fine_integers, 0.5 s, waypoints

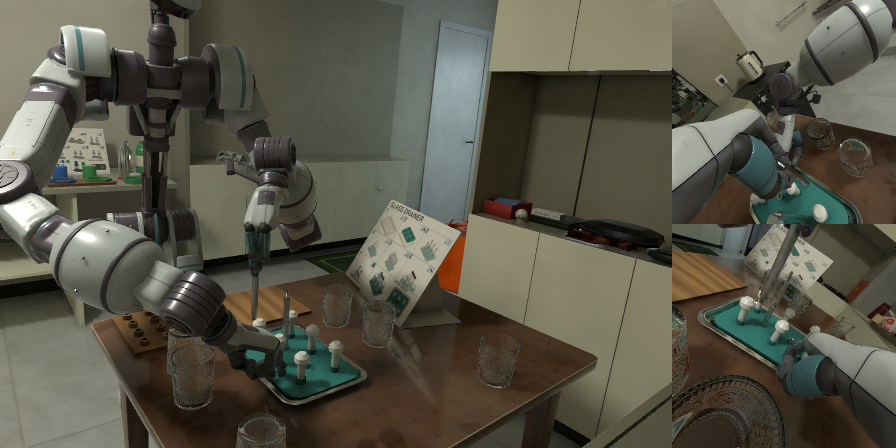R 721 6 23, -1 6 -100, -10 99 6, 0, tips 44 96 117, 40 136 150, 7 50 80. L 600 61 228, -2 -1 -100, -89 46 1, 0, tips 21 -43 152, 24 -71 154, 9 -55 79. Base. Camera 1494 -330 572, -81 53 -24, 53 85 7
72126,624,2273,1622,-31258,-880,0,4407,9585,11726,4018,13609,14979,729,5014,8032,59965,6122,22781,16206,-26674,16,0,2088,-4314,15238,2436,-7085,15404,896,-5523,7932,0,0,0

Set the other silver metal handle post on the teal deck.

72116,459,1164,1420,-31405,-112,0,4511,9672,11771,3726,12729,15252,728,5016,8022,68613,13657,21895,16327,-26630,51,0,2268,-5158,15005,2521,-6374,15158,895,-5523,7917,31,45,5
